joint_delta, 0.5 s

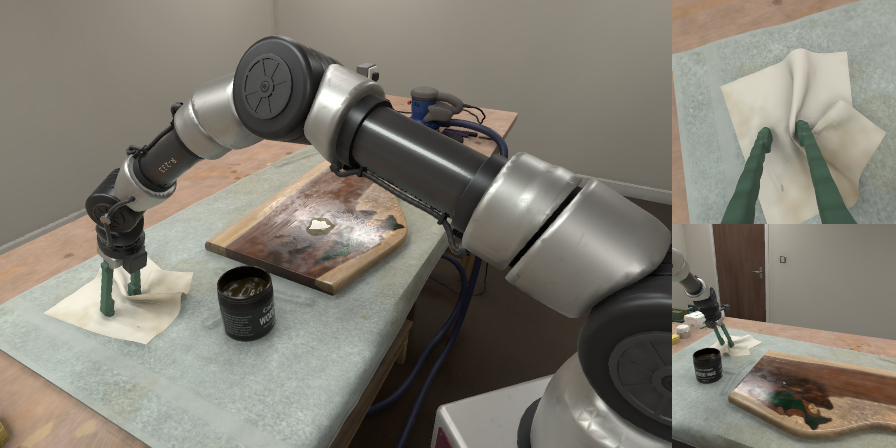R joints 58 69 23 63 140 -31 28, 563 -564 943, 25 -30 -92, -77 -64 0, 37. Torso joints 339. Camera 357 152 1483, -25 -82 -51, -96 28 1

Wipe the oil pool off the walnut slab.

R490495499504499500513476
